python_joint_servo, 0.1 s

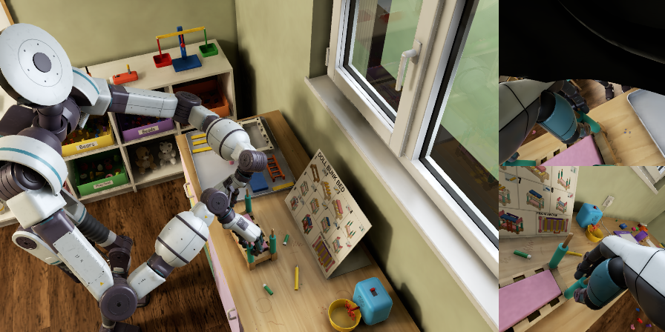R joints 53 26 -43 107 6 -99 67, 714 -123 137, 0 1 -100, 89 -45 0, 18, tips 21 38 153, 35 75 154, 9 78 155. L joints 76 30 -66 88 97 -100 -99, 608 73 135, 0 -1 -100, 90 44 0, 18, tips 22 -37 153, 34 -76 155, 9 -77 154. Torso joints 496. Base. Camera 843 -1105 1564, -8 70 -71, 100 6 -5
right.servo_j([0.923, 0.448, -0.743, 1.874, 0.110, -1.728, 1.172])
right.gripper.move(0.018)
right.move_thumb(0.021, 0.038, 0.153)
right.move_index(0.035, 0.075, 0.154)
right.move_middle(0.009, 0.078, 0.155)
left.servo_j([1.331, 0.531, -1.154, 1.533, 1.693, -1.750, -1.735])
left.gripper.move(0.018)
left.move_thumb(0.022, -0.037, 0.153)
left.move_index(0.034, -0.076, 0.155)
left.move_middle(0.009, -0.077, 0.154)
torso.move(0.496)
base.move(0.000, 0.000, 0.000)

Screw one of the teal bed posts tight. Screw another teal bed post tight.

right.servo_j([0.924, 0.448, -0.743, 1.874, 0.111, -1.729, 1.171])
right.gripper.move(0.020)
right.move_thumb(0.021, 0.037, 0.153)
right.move_index(0.034, 0.077, 0.154)
right.move_middle(0.009, 0.079, 0.154)
left.servo_j([1.331, 0.531, -1.155, 1.532, 1.692, -1.750, -1.735])
left.gripper.move(0.021)
left.move_index(0.034, -0.078, 0.155)
left.move_middle(0.009, -0.078, 0.154)
